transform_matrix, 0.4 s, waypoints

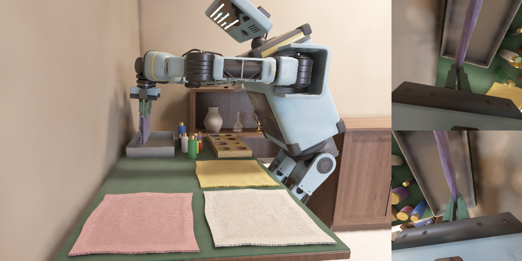R 619 -146 178, 10 0 -100, 100 1 10, 6. L 620 29 179, 9 0 -100, -100 -1 -9, 6. Base. Camera 478 1100 338, -8 -98 -21, -100 8 0
right matrix: -0.007 0.995 0.096 0.619 1.000 0.007 0.005 -0.146 0.004 0.096 -0.995 0.178; gripper: 0.006
left matrix: 0.006 -0.996 0.092 0.620 -1.000 -0.006 0.002 0.029 -0.002 -0.092 -0.996 0.179; gripper: 0.006
base: 0.000 0.000 0.000

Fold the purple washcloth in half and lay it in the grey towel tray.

right matrix: -0.008 0.992 0.126 0.638 1.000 0.008 0.003 -0.166 0.002 0.126 -0.992 0.170; gripper: 0.007
left matrix: 0.006 -0.992 0.128 0.638 -1.000 -0.006 0.000 0.008 0.000 -0.128 -0.992 0.173; gripper: 0.007
